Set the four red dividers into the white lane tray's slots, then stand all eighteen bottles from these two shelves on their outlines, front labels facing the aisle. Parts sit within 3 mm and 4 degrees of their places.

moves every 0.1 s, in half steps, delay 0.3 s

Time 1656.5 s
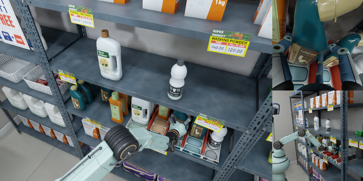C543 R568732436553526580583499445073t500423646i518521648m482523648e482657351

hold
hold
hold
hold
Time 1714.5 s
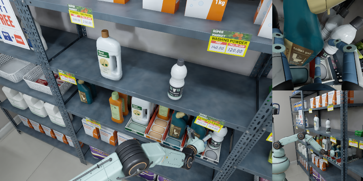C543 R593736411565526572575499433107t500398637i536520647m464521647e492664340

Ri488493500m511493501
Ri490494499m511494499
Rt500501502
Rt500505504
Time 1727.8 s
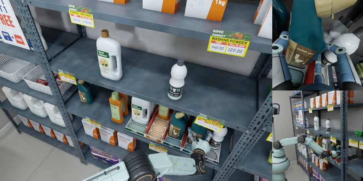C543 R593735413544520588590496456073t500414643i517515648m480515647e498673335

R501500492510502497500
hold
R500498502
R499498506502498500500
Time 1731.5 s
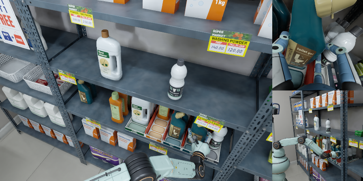C543 R593734412545515588589497455073t500414643i517515648m480515647e498675334

hold
hold
R492480485
R483464468
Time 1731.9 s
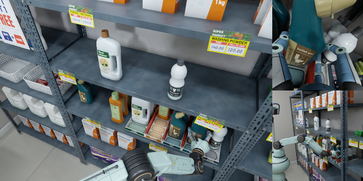C543 R593734412546521586588497453073t500414643i517515648m480515647e497671335

R480454460
R482456458
R481472454
R476494447500496502500
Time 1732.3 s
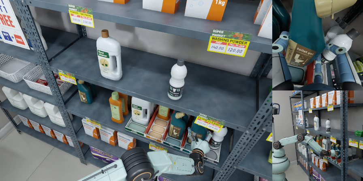C543 R592731410546521586588497453073t500414643i517515648m480515647e496665333

R470504444
R461504449502496500500
R452504463502496500500
R446504478
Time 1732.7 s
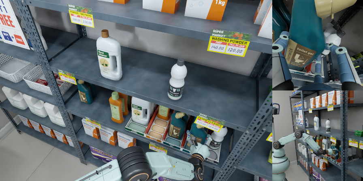C543 R586725399546521586589497454073t500414643i517515648m480515647e494656328

R436502493500498502500
R427502506
R419500519
R412500531
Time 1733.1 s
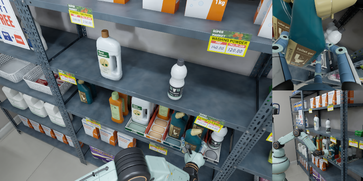C543 R578726391544521587590497456073t500414643i517515648m480515647e492649324

R410498536
R409498538
R409498540
R411498541
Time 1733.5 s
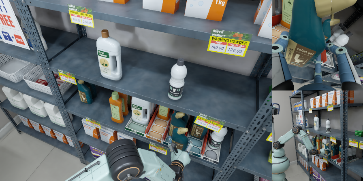C543 R559727394543521588590497456073t500414643i517515648m480515647e485641328

R413498539
R415498539
R415498539
R415498539
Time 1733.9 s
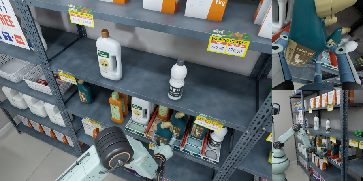C543 R539727403543521588590497456073t500414643i517515648m480515647e477635335

R419498537
R419498537
R419498537
R422496536
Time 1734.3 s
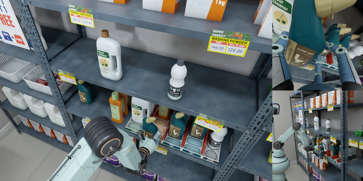C543 R520727412543521588590497456073t500414643i517515648m480515647e468632343

R422498536
R420500535
R422498536
R424498534
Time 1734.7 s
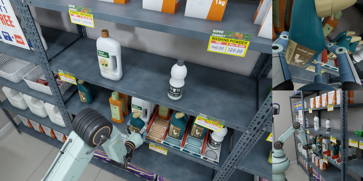C543 R503727420543521588590498457073t500414643i517515648m480515647e459630351

R428498534
R428498534502500502500
R425498538
R421500542
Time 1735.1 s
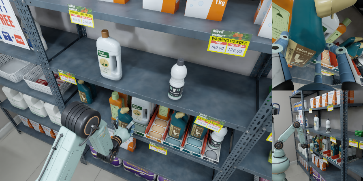C543 R486727428543521588590498457073t500414643i517515648m480515647e448629358

R416502547
R412502553
R415502559500502500500
R425500564
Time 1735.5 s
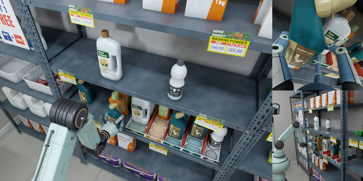C543 R469727437543520588590498456073t500414643i517515648m480515647e436630364

R440500572
R455502578
R472502588502500502500
R485502597
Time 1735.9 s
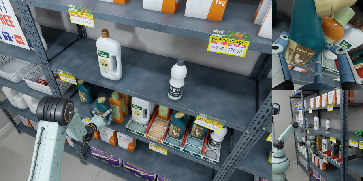C543 R451728451544520587589498455073t500414643i517515648m480515647e422633370

R497500602
R503500599
R505504579
R506506557502500500500
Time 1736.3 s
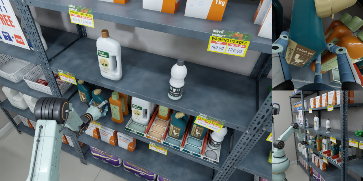C543 R444729470545520587589498455073t500414643i517515648m480515647e417639376

R505512531
R503518510
R502522498
R502518498
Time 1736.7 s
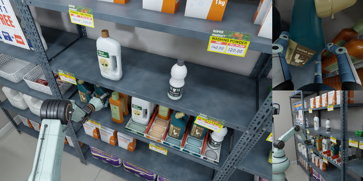C543 R445730488545520587589498454073t500414643i517515648m480515647e417649381

R502512498
hold
hold
hold
